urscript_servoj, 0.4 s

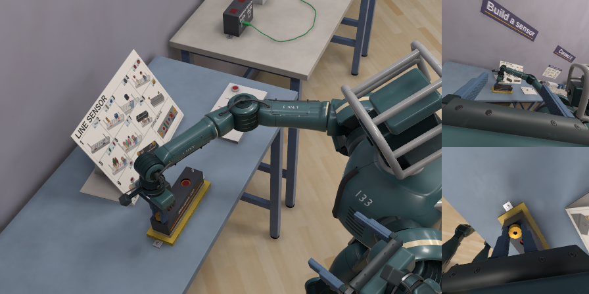R joints 89 19 -94 52 -89 87 -8, 609 -165 95, 0 -1 -100, 66 -75 1, 24. L joints 50 62 40 128 -57 85 31, 237 267 531, 59 -80 -7, -78 -59 20, 110. Torso joints 437. Base. Camera 441 828 1388, -1 -69 -72, -100 8 -6
servoj([1.5472, 0.3303, -1.6349, 0.9146, -1.5538, 1.5111, -0.1364]) # right
rq_move(199) # right
servoj([0.8687, 1.0888, 0.7015, 2.2345, -0.9868, 1.4887, 0.5360]) # left
rq_move(0) # left
set_torso([0.437])
set_base([0.000, 0.000, 0.0000])

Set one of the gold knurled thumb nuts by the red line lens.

servoj([1.5430, 0.3260, -1.6347, 0.9052, -1.5585, 1.5090, 0.6091]) # right
rq_move(255) # right
servoj([0.8687, 1.0893, 0.6991, 2.2339, -0.9879, 1.4875, 0.5348]) # left
set_base([0.000, 0.000, -0.0001])
